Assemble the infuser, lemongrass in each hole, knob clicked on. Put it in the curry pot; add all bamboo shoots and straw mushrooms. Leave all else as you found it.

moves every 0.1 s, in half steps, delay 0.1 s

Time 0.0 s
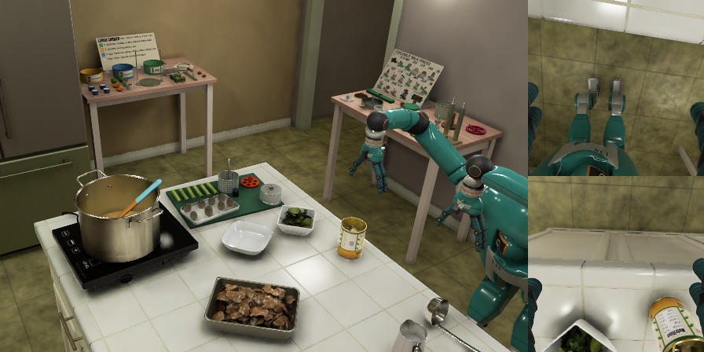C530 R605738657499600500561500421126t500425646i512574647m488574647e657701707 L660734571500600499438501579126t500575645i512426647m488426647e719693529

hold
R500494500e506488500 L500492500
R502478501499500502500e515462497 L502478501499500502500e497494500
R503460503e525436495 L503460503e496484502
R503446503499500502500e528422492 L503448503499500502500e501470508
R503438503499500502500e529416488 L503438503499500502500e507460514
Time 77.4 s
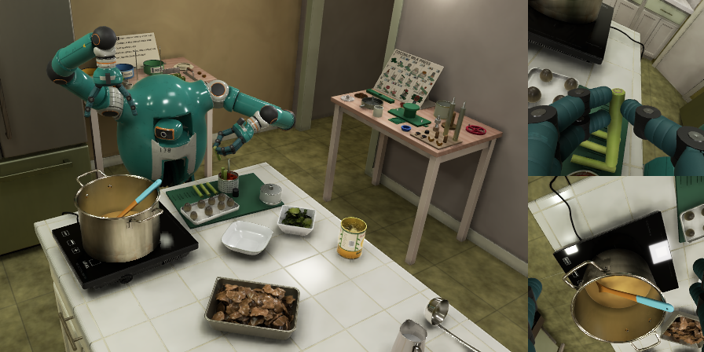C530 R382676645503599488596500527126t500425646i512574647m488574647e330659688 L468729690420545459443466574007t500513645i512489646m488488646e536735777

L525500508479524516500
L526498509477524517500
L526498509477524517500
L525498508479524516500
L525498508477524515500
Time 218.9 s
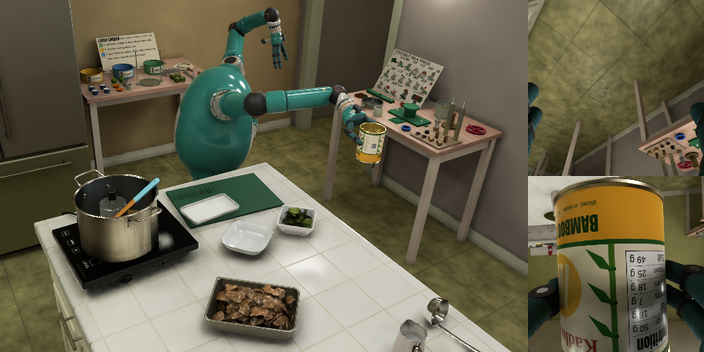C530 R600691650543534416589500546077t500450645i512544647m488544647e502681688 L536706895528595490533500595126t500575645i512426646m488426646e476685951

R504482511
hold
hold
hold
B499499497
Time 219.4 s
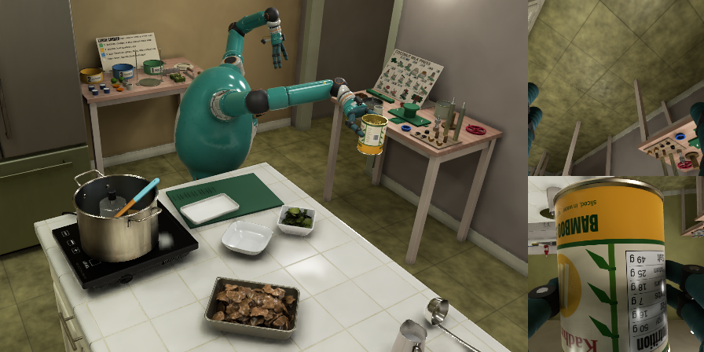C530 R601687654544534417588500547077t500450645i512544647m488544647e503680689 L536706895528595490533500595126t500575645i512426646m488426646e476685951

B496496489
B492491477
B487486465
B483482454
B479479445
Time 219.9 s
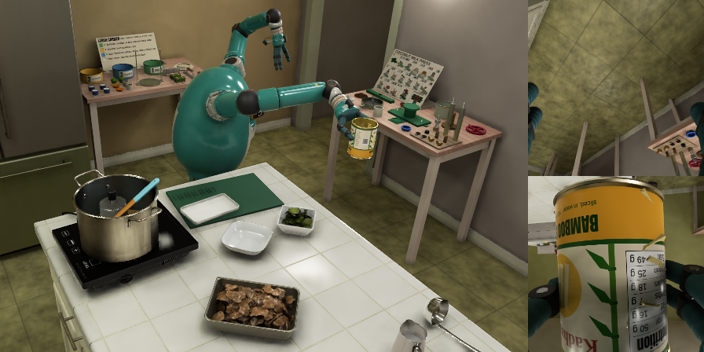C530 R591687645540534415590500543077t500450645i512544647m488544647e491680683 L537706889527595488537501593126t500575645i512426646m488426646e481685946

B476477437
B474475431
B473473427
B472473425
B472473424
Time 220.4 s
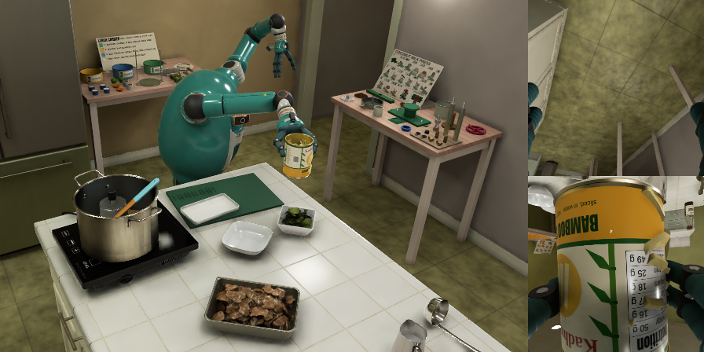C530 R527687605517534407598500518077t500450645i512544647m488544647e444680668 L539706854524595482560500580126t500575645i512426646m488426646e499685926

B473473426
B474475431
B476477437
B479479444
B483482453
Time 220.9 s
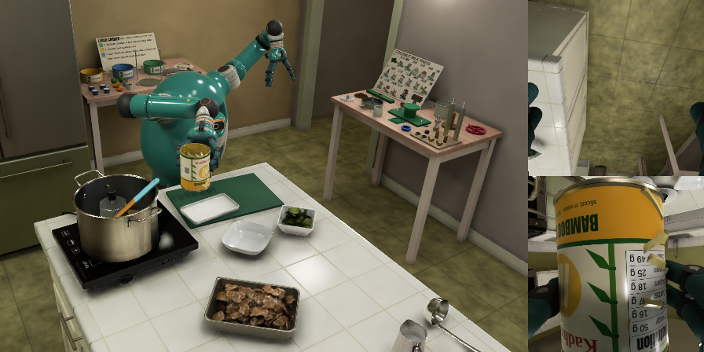C530 R458687584493534406600500493077t500450645i512544647m488544647e389680667 L532706822518595477578500562126t500575645i512426646m488426646e512685900

B487487463
B491491474
B496495487
hold
hold
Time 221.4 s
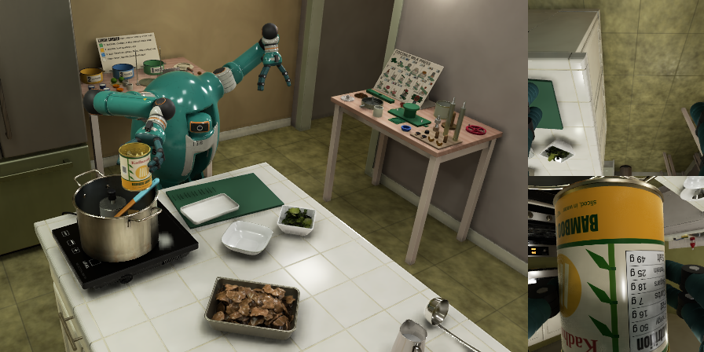C530 R416687580480534408598500478077t500450645i512544647m488544647e364680671 L524706805515595474587500550126t500575645i512426646m488426646e516685887

hold
hold
hold
hold
hold
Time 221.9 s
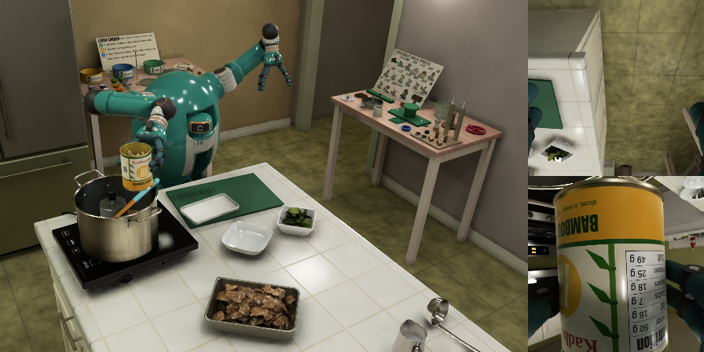C530 R416687580479534408598500478077t500450645i512544647m488544647e365680671 L524706805515595474587500550126t500575645i512426646m488426646e516685887

hold
hold
hold
R502502504500496494500
R503506508500492487500
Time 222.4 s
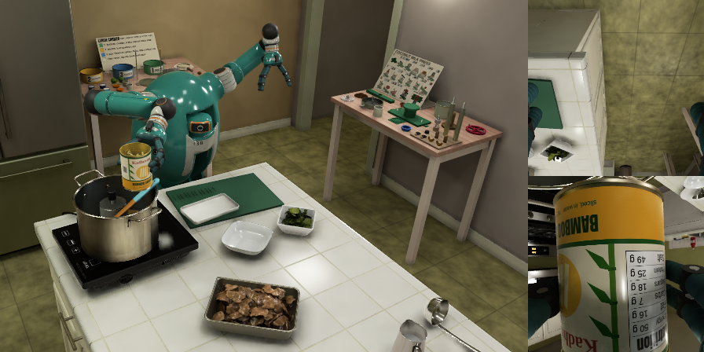C530 R416687580479534408598500478077t500450645i512544647m488544647e365680671 L524706805515595474587500550126t500575645i512426646m488426646e516685887

R504510514500488479500
R506512518498484472500
R507516519499482467500
R509516521500480466500
R509516521499480467500
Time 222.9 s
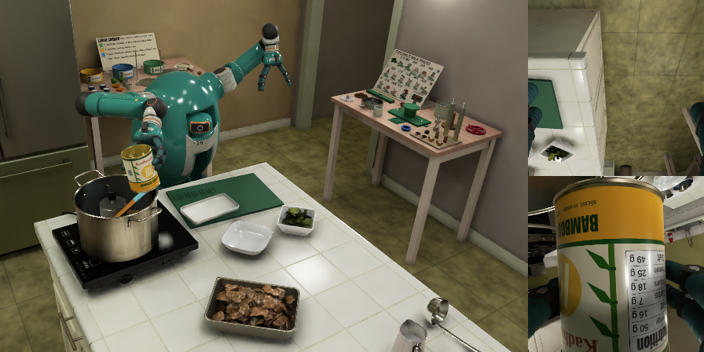C530 R418690583499536407597479490077t500450645i512544647m488544647e355684673 L524706805515595474587500550126t500575645i512426646m488426646e516685887

R507516519499482467500
R507516519500482466500
R509516518502482467500
R507514514503486466500
R505512510506490465500
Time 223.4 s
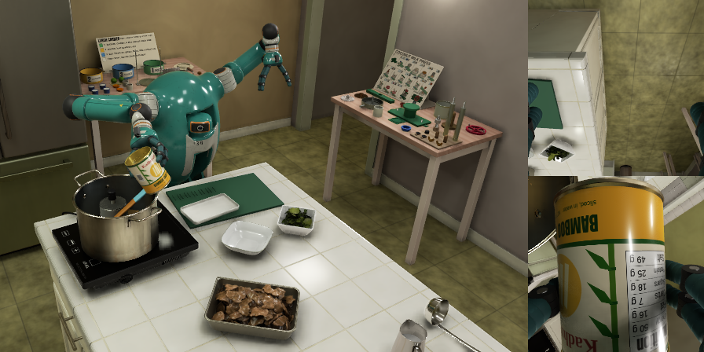C530 R421695589526531409586449507077t500450645i512544647m488544647e342689679 L524706805515595474587500550126t500575645i512426646m488426646e516685887

R503508505510496467500
R500506503514500465500
R500506500514502465500
R497508497514502465500
R495508496514504465500
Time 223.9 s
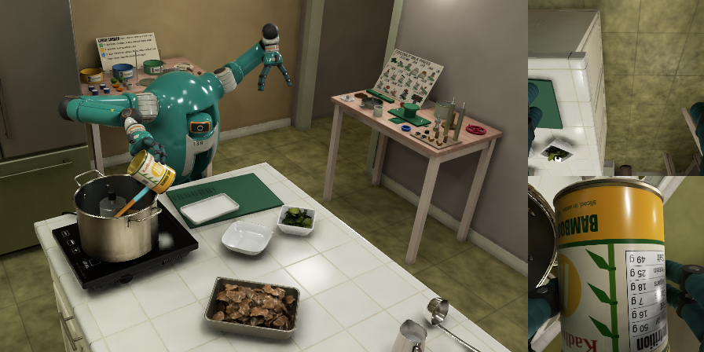C530 R422698590539529413564423503077t500450645i512544647m488544647e337692682 L524706805515595474587500550126t500575645i512426646m488426646e516685887

R495510496516504466500
R495510496516504466500
R494510495514506465500
R491508495514508465500
R491508495514508468500e493512502
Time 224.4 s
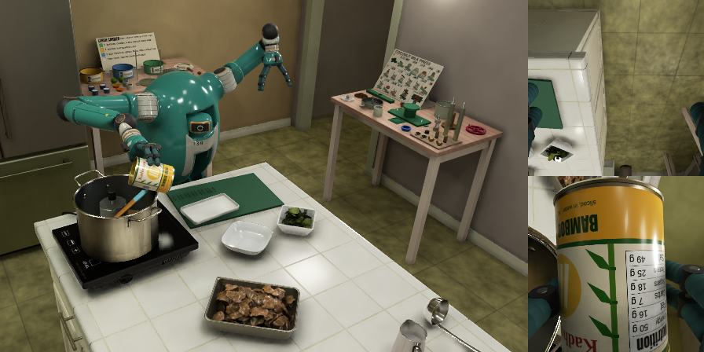C530 R421700589545527415538408490077t500450645i512544647m488544647e335693683 L524706805515595474587500550126t500575645i512426646m488426646e516685887

R492506494512506471500
R492504494511506472500
R491508495512506476500
R493504496510506479500
R491504495508506478500
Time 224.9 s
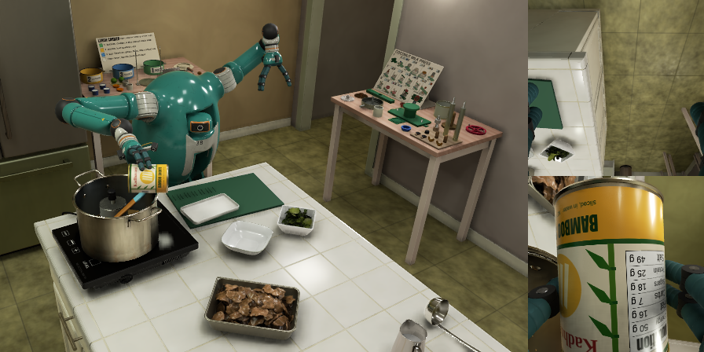C530 R419703587547524415507403476077t500450645i512544647m488544647e334695684 L524706805515595474587500550126t500575645i512426646m488426646e516685887

R491504495508506478500
R491504495510506479500
R492504494510506479500
R492504494510508479500
R491504495510508479500
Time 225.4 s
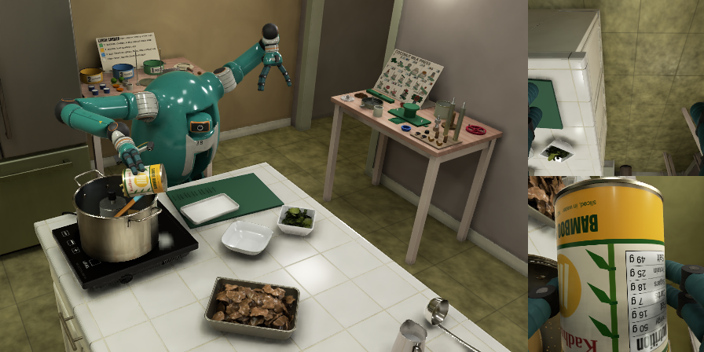C530 R416704585547522415485407467077t500450645i512544647m488544647e333696685 L524706805515595474587500550126t500575645i512426646m488426646e516685887

R490504497508508481500
R488506495507508480500
R490506494508508478500
R490506494510508479500
R490506494510508479500
